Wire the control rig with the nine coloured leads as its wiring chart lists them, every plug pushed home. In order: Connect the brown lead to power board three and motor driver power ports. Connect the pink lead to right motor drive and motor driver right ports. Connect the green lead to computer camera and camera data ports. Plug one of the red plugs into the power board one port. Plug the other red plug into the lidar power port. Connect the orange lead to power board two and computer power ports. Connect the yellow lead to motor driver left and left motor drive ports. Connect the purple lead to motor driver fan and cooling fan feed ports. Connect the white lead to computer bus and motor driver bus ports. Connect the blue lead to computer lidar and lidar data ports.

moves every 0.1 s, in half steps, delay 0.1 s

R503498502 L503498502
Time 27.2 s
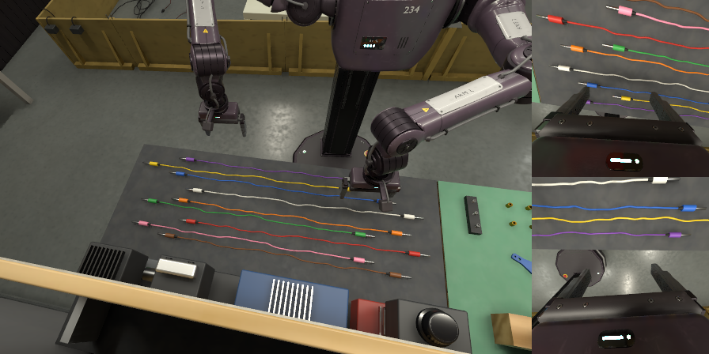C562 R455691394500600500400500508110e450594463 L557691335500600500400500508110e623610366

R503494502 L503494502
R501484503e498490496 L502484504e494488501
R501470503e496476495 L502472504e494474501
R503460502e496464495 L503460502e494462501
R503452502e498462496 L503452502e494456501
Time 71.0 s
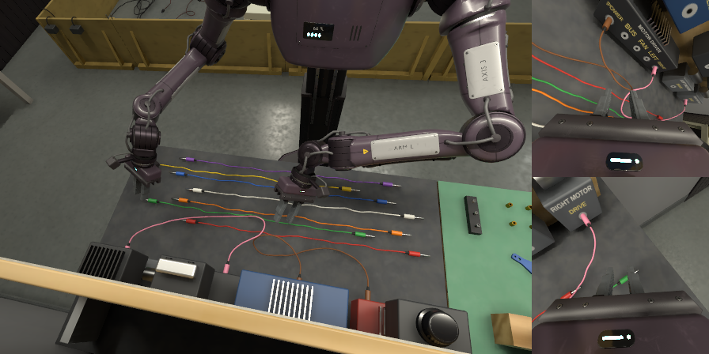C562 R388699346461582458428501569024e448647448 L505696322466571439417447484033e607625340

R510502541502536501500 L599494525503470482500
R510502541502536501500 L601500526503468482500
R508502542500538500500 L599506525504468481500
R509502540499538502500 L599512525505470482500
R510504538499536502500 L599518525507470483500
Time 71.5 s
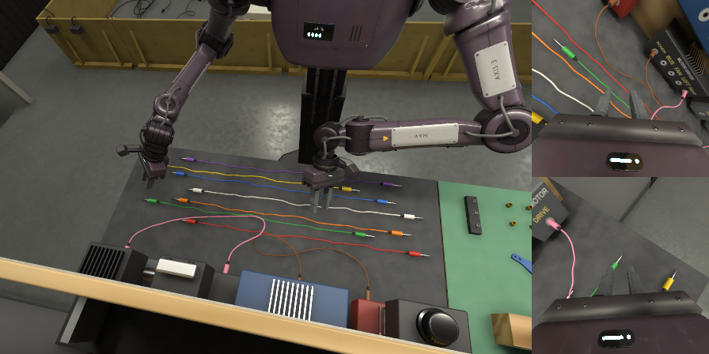C562 R390701357449582475456500590024e451646454 L531697329496577436417462459033e620631350

R509506536500536500500 L597522521507470483500
R507514529500536500500 L592528515509468484500
R505522521502536501500 L583534506509468484500
R502532504502538501500 L571544493509470484500
R499544484500538500500 L553552473510472485500
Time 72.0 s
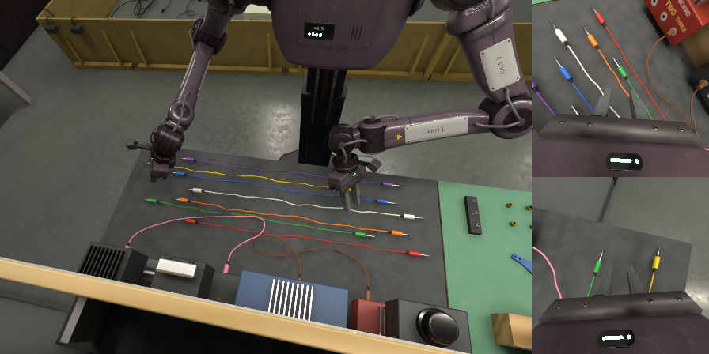C562 R392706363443582494490500599024e445644452 L555705331525580446429478433033e628637363

R493544464500532500500 L533548455511474488500
R490530447500526500500 L515532443508480491500
R491514443500520500500 L504516442506486495500
R492504451500512500500 L497504452502492497500
R497498466500506500500 L496500468501496498500
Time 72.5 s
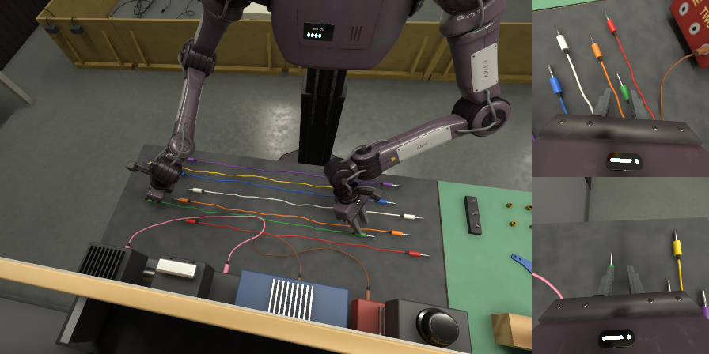C562 R389714350443582508513500599024e440648431 L559713317540582459440489421033e620646370

R500496483 L497498483500498500500
R502496494 L501498496
hold
hold
hold
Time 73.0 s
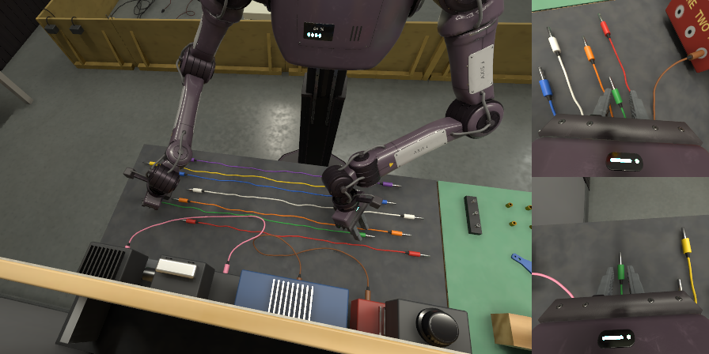C562 R389713347443582508514500599024e439648428 L558713315541582459441489420033e618647370

R502504501500504500500 L500504500500502500500
R503512502500506500500 L502510501500506500500
R503518502500506500500 L502518501
R502522501 L502522501498504499500
R502518501499502502500 L501518503
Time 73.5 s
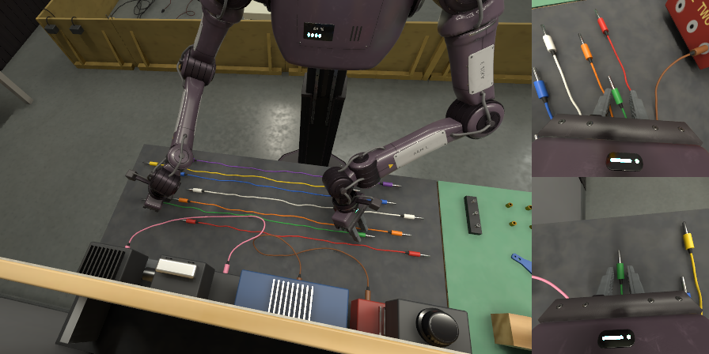C562 R389718347444582511518500598024e440649426 L558717314540581457438490422033e618646369

R503510502 L501510503
L502504501
hold
hold
R500500500500500500476 L502504501501500503468
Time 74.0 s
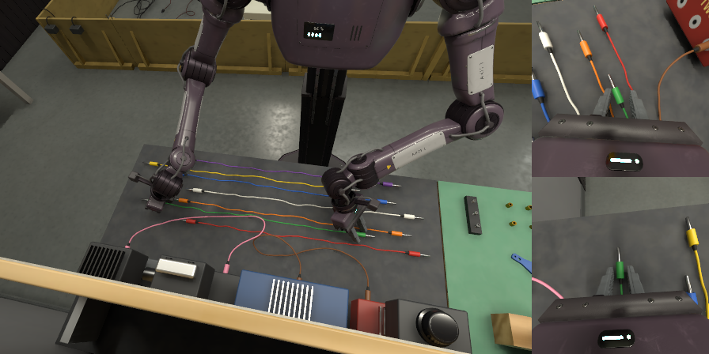C562 R389719347443582510518500598024e440649425 L558718315540581457438490422033e617646368

hold
hold
L502502501500500500500
hold
hold
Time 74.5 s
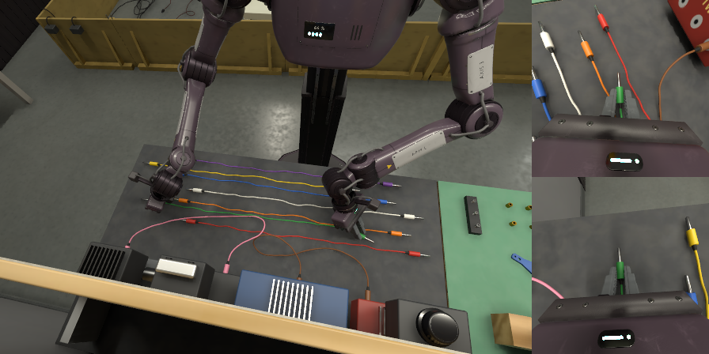C562 R389719347443582511518500598013e440649425 L558718315540581458438490422013e617646369

R502496501 L500502500
R502484501 L500488500
R500466500 L500472500
R501450503 L503452499
R502442504 L503442502
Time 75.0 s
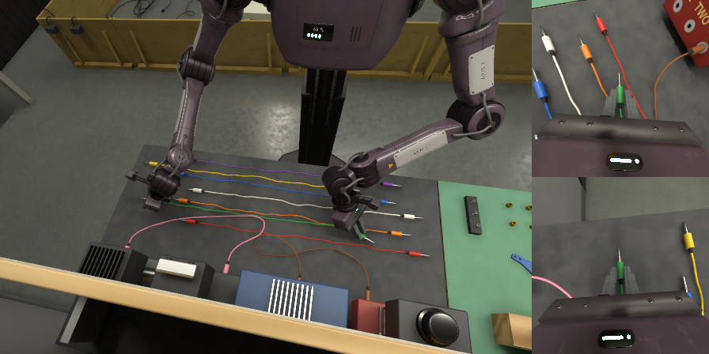C562 R389713347443582510518500598013e439648427 L558712314539581457438490422013e619646369

R502450504 L503450502
R502466501 L503468502
R502484501 L502486501
L502496501
hold
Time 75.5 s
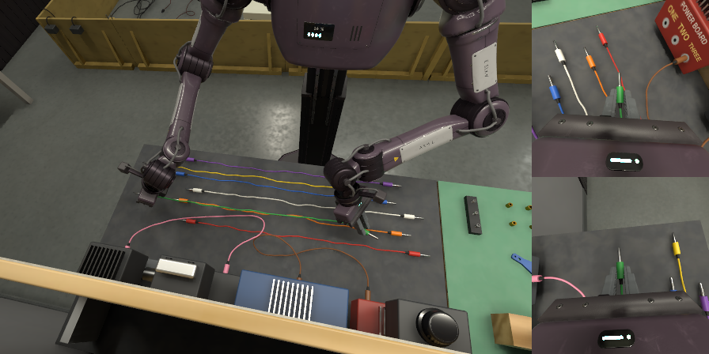C562 R389706347443582511518500598013e438647429 L558705315540581457438490422013e620645369

hold
hold
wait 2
R508482503501496506500 L498488503497502498500
R512466504502490511500 L495474507492506494500
R518450505502486518500 L490462510487510494500
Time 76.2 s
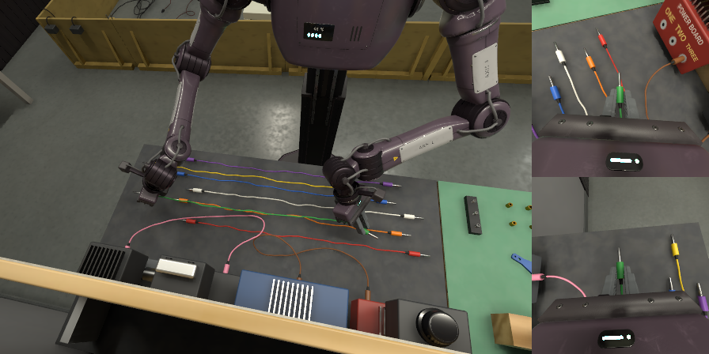C562 R390702347440579509515500599013e435645431 L557702315540579454436489424013e621644367

R524438507501482523500 L486454513484512491500e498478467
R531434504503478524500 L486448513481512489500
R536436501501474523500 L482446512481514489500
R542448492500470517500 L476452510483518493500
R547462484499466512500 L470458508485520497500
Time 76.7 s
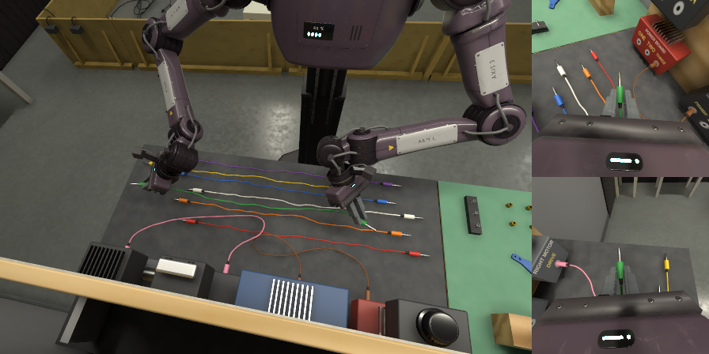C562 R399686347425565493492500600013e417625433 L552689318539566436425483436013e619637356

R550476476501464506500 L465468505487522501500
R554488471500462500500 L463478501489526505500
R555496470499462497500 L458486498493528507500
R553496469499464497500 L455492495494528508500
R555496470502464497500 L453496494498528511500
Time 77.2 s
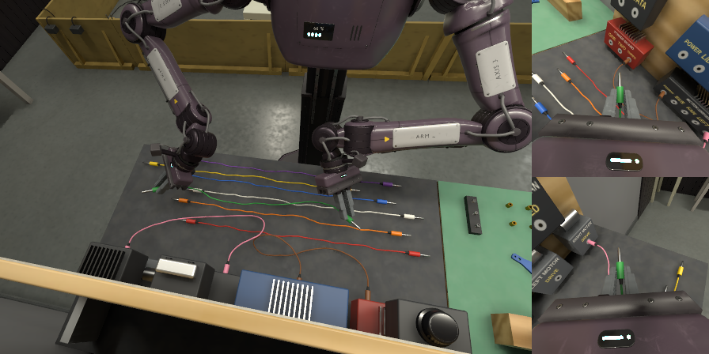C562 R413683340431564468458500591013e411616431 L540683317519561423413474458013e616629347

R554494471503462495500e502500511 L453498494499528509500
R554492474505462493500e508510523 L452498496500530507500
R555490477505464493500e517524531 L446494497499530504500
R555488480506464492500e529538539 L438490498499528502500
R551486482506464492500 L432488499499528497500
